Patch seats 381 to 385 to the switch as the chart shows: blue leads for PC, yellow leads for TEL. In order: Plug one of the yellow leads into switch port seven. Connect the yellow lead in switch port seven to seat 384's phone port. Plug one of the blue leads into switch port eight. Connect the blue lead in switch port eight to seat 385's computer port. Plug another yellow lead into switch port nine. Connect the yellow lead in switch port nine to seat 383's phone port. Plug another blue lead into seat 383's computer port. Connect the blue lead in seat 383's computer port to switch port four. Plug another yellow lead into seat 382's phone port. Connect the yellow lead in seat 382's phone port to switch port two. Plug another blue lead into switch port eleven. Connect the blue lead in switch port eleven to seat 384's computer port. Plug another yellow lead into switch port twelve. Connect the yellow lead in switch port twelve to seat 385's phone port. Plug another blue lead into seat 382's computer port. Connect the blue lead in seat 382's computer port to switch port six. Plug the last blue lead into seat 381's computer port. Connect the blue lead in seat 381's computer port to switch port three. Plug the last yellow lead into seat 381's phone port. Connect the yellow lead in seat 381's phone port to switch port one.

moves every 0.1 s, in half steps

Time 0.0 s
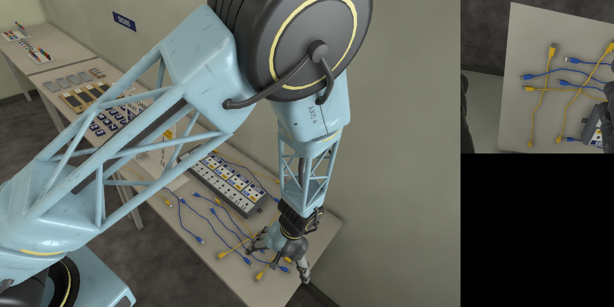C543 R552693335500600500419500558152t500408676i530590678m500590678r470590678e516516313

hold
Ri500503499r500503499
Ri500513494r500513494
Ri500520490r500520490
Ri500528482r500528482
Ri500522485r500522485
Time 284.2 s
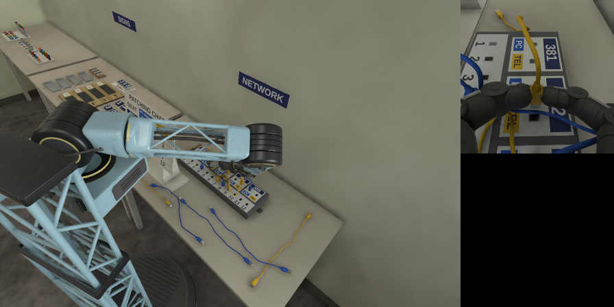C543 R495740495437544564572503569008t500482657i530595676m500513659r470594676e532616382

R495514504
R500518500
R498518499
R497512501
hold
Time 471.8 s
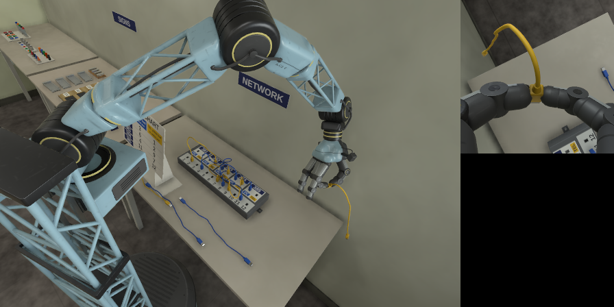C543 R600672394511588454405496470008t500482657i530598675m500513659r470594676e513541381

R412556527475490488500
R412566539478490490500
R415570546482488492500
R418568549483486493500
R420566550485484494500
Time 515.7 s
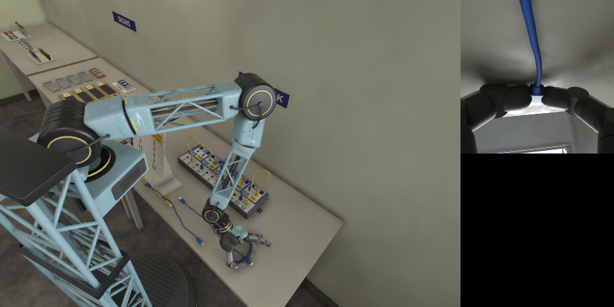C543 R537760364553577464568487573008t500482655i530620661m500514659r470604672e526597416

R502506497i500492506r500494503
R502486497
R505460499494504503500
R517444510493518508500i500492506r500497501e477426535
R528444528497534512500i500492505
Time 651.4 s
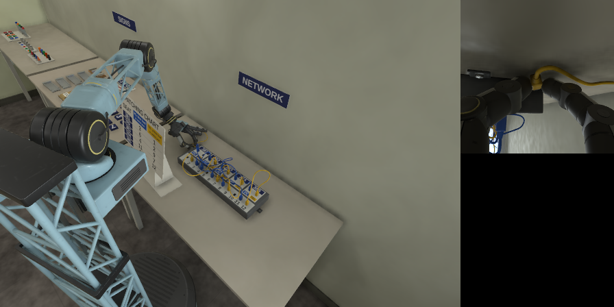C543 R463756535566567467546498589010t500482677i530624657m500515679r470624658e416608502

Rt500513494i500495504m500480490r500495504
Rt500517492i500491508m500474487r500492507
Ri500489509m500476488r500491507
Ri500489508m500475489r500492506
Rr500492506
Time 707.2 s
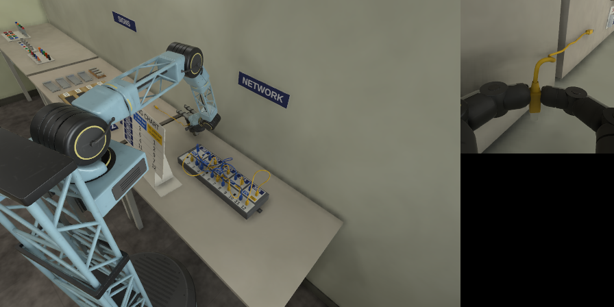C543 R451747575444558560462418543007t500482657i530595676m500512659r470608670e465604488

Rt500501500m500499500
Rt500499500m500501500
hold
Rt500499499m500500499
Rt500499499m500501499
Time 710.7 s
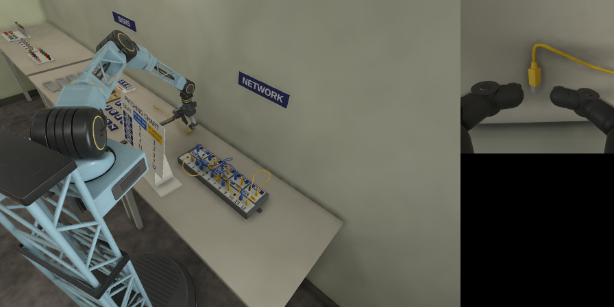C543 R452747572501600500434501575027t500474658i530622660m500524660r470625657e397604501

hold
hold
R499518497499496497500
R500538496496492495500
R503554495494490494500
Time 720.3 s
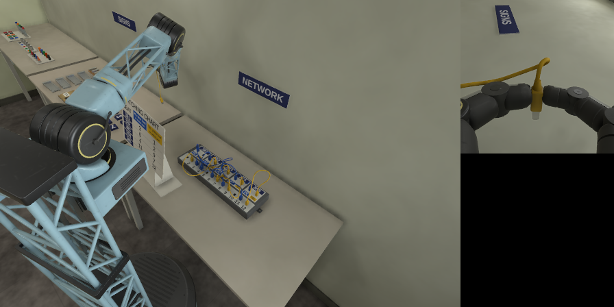C543 R398650627454475585519404482007t500483657i530595676m500514660r470604673e449582492

R507522492461496480500
R512534488483498469500
R516550484508498470500
R523570481519496488500
R529578475516492509500
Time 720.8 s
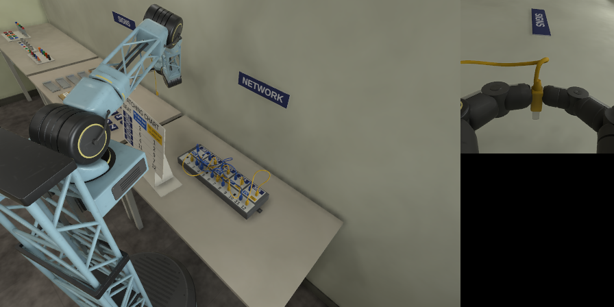C543 R401661624449491586501400490007t500483657i530595676m500514660r470604673e448578491

R532580470503492511500
R532578470490492501500e530544497
R529572470483492493500e519516495
R533574468479492488500
R535574467479492485500
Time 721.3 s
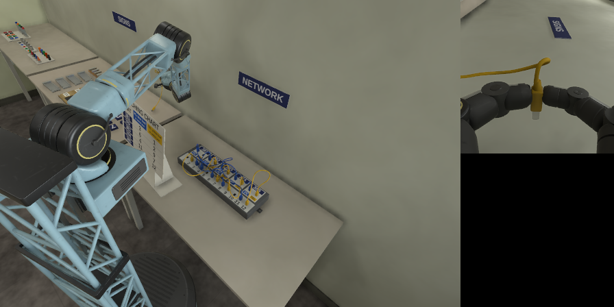C543 R409682615443498582501400498007t500483657i530595676m500514660r470604673e454589491

R536574466479492485500
R537570464480492486500
R539570465482494487500
R539568465482494487500
R538568462482494487500
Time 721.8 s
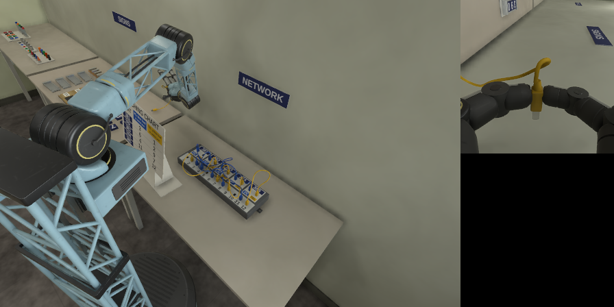C543 R419702606439519577489402515007t500483657i530595676m500514660r470604673e456591491

R541564461484494488500
R542566460484494488500
R544566461486496487500
R542564460486496487500
R543564458485496489500
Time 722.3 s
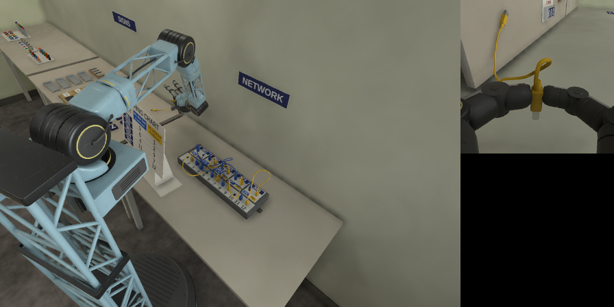C543 R430720595439535571478406527007t500483657i530595676m500514660r470604673e458595491

R543560458485496489500
R546560457485498489500
R546560457488498488500
R547560456488498488500
R547560456488498488500
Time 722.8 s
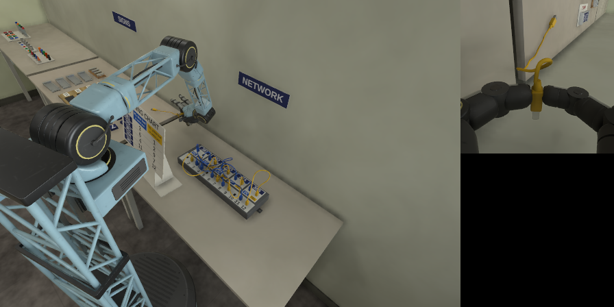C543 R442736583441549564468413537007t500483657i530595676m500514660r470604673e460600490

R545554459489500491500
R539548460489500491500
R529534470492500493500m500489494
R517520482496500495500
hold
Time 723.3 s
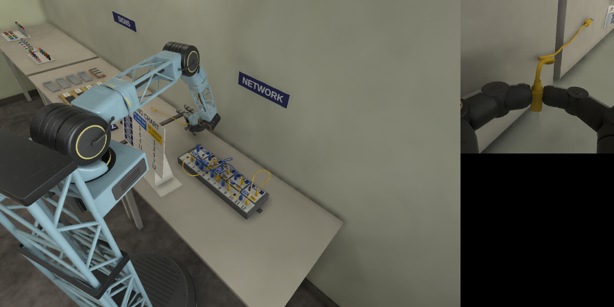C543 R451747575444557560463418543007t500483657i530595676m500514660r470604673e461604490

R503502499
hold
hold
hold
hold
Rt500502499m500494497r500502499
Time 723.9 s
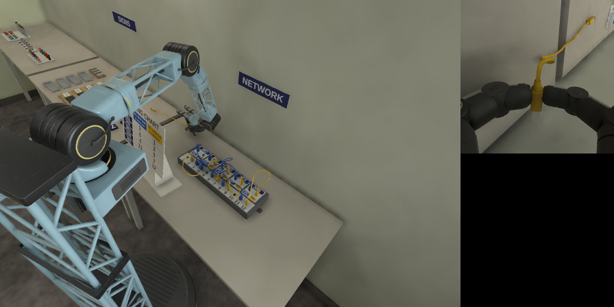C543 R452747575444558560462418543007t500483657i530595676m500514660r470604673e461604490

Rt500499500m500499500r500501500
Rm500501500
hold
Rt500499500m500501500r500499501
Ri500502499m500501499r500500501
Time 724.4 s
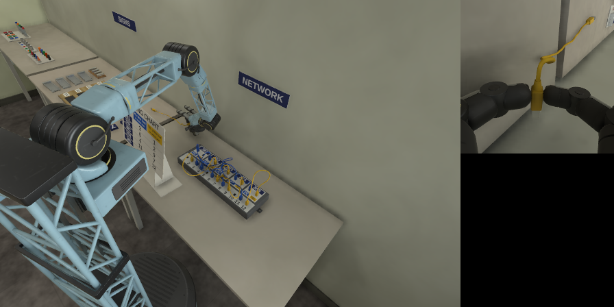C543 R452747575444558560462418543011t500482657i530595676m500516661r470604673e461604490

Rt500494500i500505497m500506499r500503498
Rt500490500i500517491m500509499r500511492
Ri500519489r500516488
Rt500495500i500518488m500504500r500515489
Rt500499500i500512491r500511492
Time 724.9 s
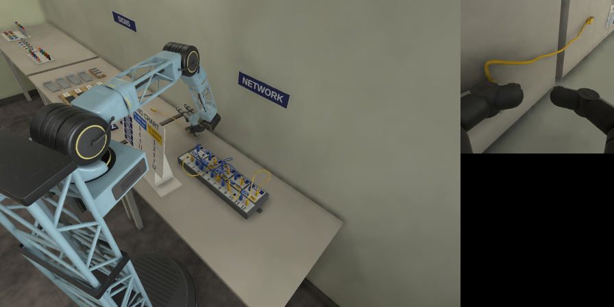C543 R452747575444558560462418543028t500473657i530614666m500524660r470613666e461604490

Ri500510492
Ri500507494r500505496
Rr500506495
Ri500502498r500506495
hold
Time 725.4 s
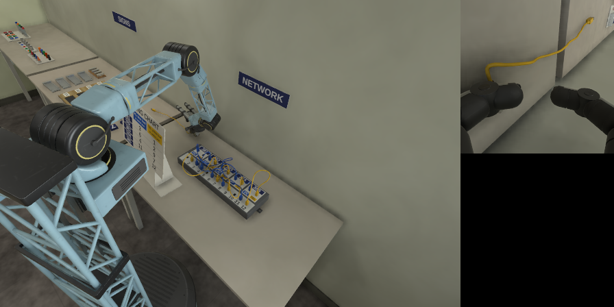C543 R452747575444558560462418543028t500473657i530624658m500524660r470623659e461604490

hold
R512498491498500496500
R523498484493500492500
R534496478482502483500
R532498477471502474500
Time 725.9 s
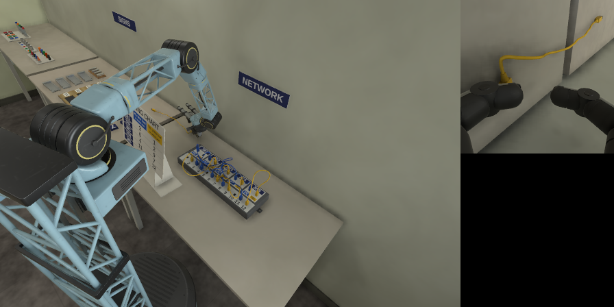C543 R456747572448564557458423548028t500473657i530624657m500524660r470625657e460600490

R521496484464502467500
R507496492459500462500
R498494499461500463500
R494496503465500465500
R490496506466500466500
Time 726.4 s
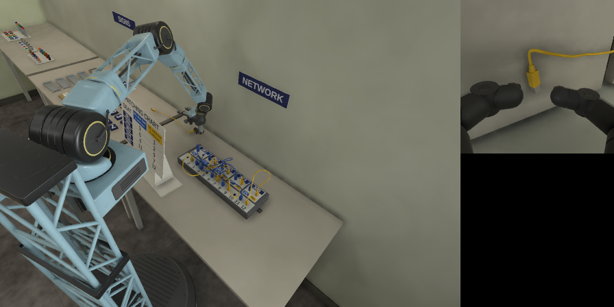C543 R459747569472591531440458568028t500473657i530624657m500524660r470625657e433590498

R486498508468500467500
R476500509468500467500
R471504511469498470500
R467510513474496473500
R471514511480496479500
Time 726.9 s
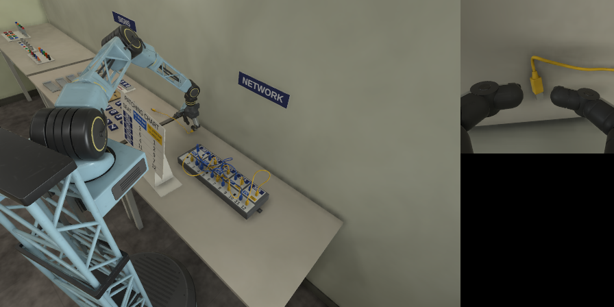C543 R454748571496600505433494574028t500473657i530624657m500524660r470625657e401600501

R481510505489496487500
hold
hold
hold
R510514506500492500500
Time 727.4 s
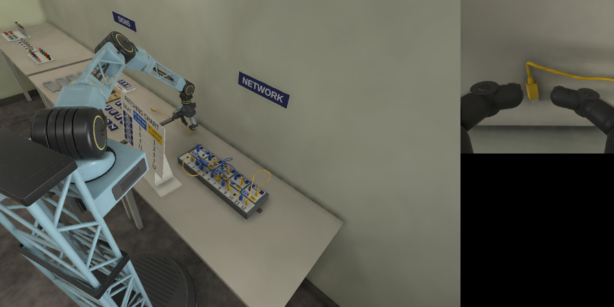C543 R452749571502600501431501573028t500473657i530624657m500524660r470625657e395605501

R522530510501484503500
R525550508501478503500
R522556506502476501500
R512544503500484500500
R503526502500494500500e517518498
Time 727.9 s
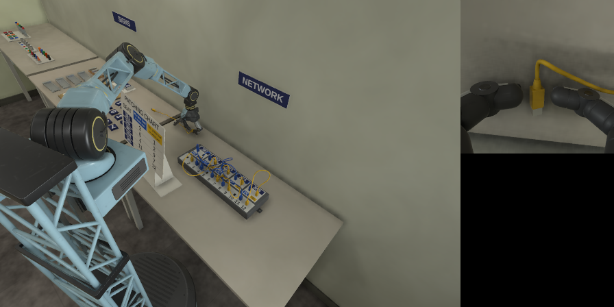C543 R457760573501600500420500560028t500473657i530624657m500524660r470625657e403616502

Re511506502
hold
Rt500501501
Rm500500501
Rm500499501
Rt500504501m500496501
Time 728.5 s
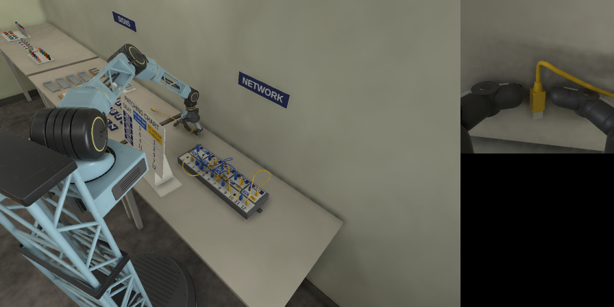C543 R457761573501600500420500560027t500474658i530624657m500524660r470625657e405616502

R500500500t500505500
Rm500495500
Rt500504500m500495500
Rm500495500
Rt500503500m500495500
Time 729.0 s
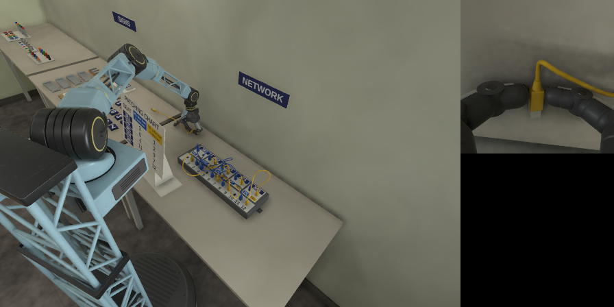C543 R457761573501600501420500560015t500479658i530624657m500517660r470625657e405616502

Rt500503500m500495500
Rt500499500m500499500
Ri500499501r500499501
Ri500498502r500498502
Ri500497503
R500500500504500498500
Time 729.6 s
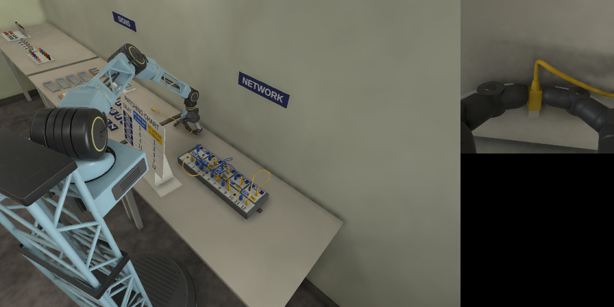C543 R457761573501600501420500560013t500479658i530623659m500515660r470623658e404616502

R500500500513500494500t500501500i500498502m500499500r500499501
R497500501522500490500
R498502499531500486500i500500499
R498502499535500483500e494440499
R499502497531500483500i500501499
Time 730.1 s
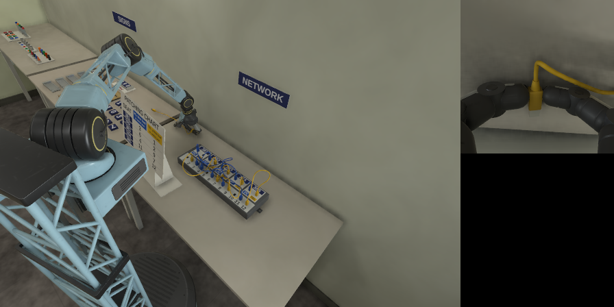C543 R457760574510597522419495559012t500480657i530621660m500515660r470623659e401605502

R501506494522502485500i500499501e573446498
R503508495517502491500m500499499
R503508495510500494500
R501510494506500497500
R498506499506500497500
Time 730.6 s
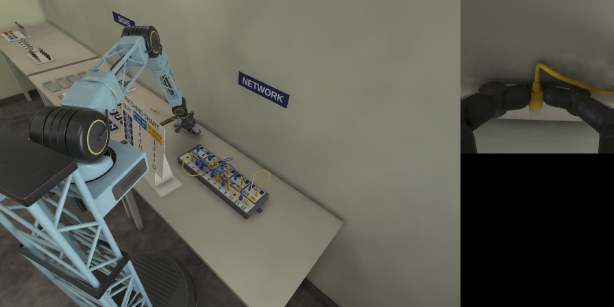C543 R457760573519592535420494559012t500481656i530623658m500516660r470623659e427593500

R501504503510500494500
R502504504514500492500e619522470
R502506504517502491500
R502506504518502492500
R501504505516500493500
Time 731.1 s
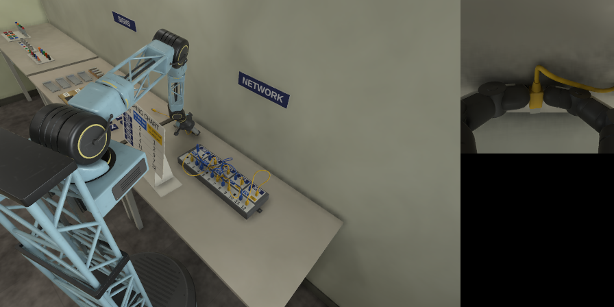C543 R457760573524586545420492559012t500480657i530623658m500516660r470623659e453597493

hold
hold
R502506501504500498500
R503508502515502490500
R502510504525504485500
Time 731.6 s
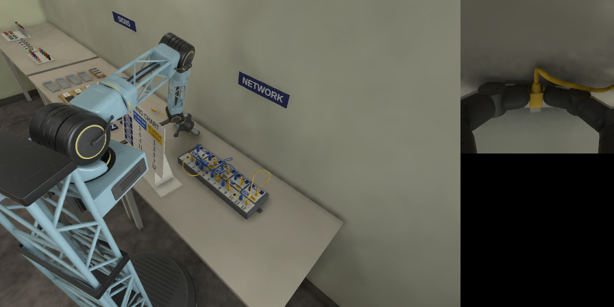C543 R457760574528581552419491558012t500480657i530623659m500516660r470623659e458600491

R502510504520504489500
R501510503
hold
R501510503501500498500
hold
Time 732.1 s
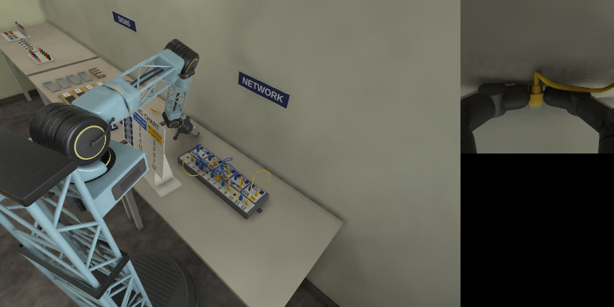C543 R457760574532575558420489559012t500480656i530623658m500516660r470623659e461604490

hold
R502508501505502496500
R502508501510502494500
R502508501511502493500
R502506501511502493500
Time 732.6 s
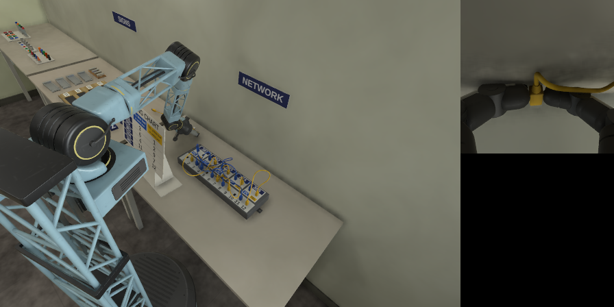C543 R457760574535570562420488559012t500480657i530623658m500516660r470623659e462607490

R502506501507502495500
hold
hold
R503482502t500501500m500496499
R501454505499500502500t500506498i500495504m500489495r500498502
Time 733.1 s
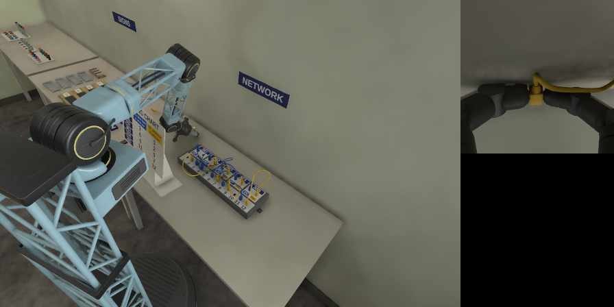C543 R457758575536568564420487559012t500480657i530621660m500515660r470623659e462607490

R496424523494496518500t500512494i500492506m500481489r500495504
R490408541491494534500t500514492i500492506m500479486r500492507
R485398545489490542500t500515491i500492506m500477485r500492506
R480396539490488545500i500492505r500492506
R476392530491486543500t500515492i500492505m500476486r500492505
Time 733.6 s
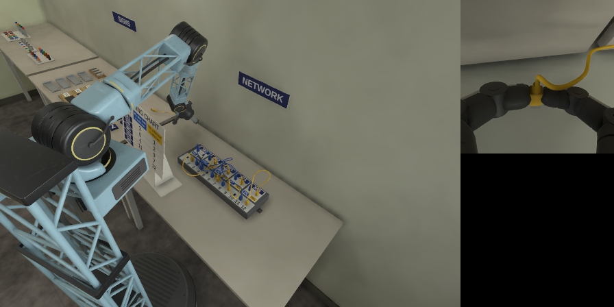C543 R453736583513578561422470555008t500482657i530611668m500513659r470613666e470585482

R475390523490486541500i500492505r500492505
R475390515492486537500i500492505r500493505
R473390510493486535500t500515491i500492505r500492504
R476392502494486534500i500493504r500495503
R477390500495486532500r500499500
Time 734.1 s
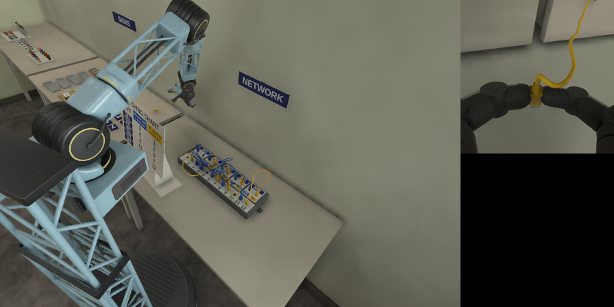C543 R446707586480581556429449549008t500482657i530599675m500513659r470601674e471563474

R475392495494486531500i500498501r500497501
R475392492495488529500e491440472
R475392488495488529500e500448468
R477392484495490529500i500499500r500496502e502452469
R478392482494492531500e502456469
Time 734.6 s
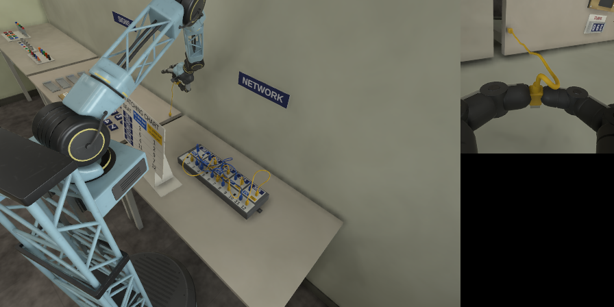C543 R438679584455575549440434545008t500482657i530597676m500513659r470598675e469546466

R472394484494494531500e504462470
R476402490489502535500i500498500r500498501e506472474
R479414500487512539500t500516491m500475484e507482481
R483452513483524537500e506498494
R490488522477536531500e500506504
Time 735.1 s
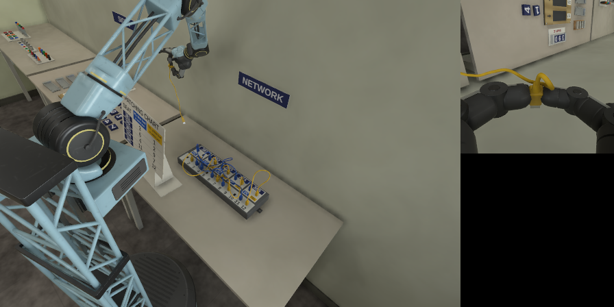C543 R432656583438563547465424555008t500482657i530594676m500513659r470595676e470539461

R493504512470542527500
R495498497468542523500
R494486478467540518500
R500484465466540515500
R507482453464540514500
